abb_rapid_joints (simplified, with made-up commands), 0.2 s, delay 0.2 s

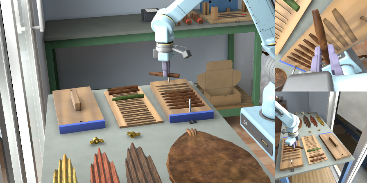R joints 1 19 -19 113 -7 57 -8, 475 -120 101, 0 0 -100, -52 -85 0, 15. Torso joints 396. Camera 813 1495 627, -13 -93 -34, -99 16 -5
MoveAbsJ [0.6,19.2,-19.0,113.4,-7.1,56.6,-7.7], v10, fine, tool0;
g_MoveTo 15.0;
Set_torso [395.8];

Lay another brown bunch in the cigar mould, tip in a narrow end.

MoveAbsJ [6.7,16.0,-12.6,123.7,-7.5,47.1,-33.9], v300, fine, tool0;
g_MoveTo 11.9;
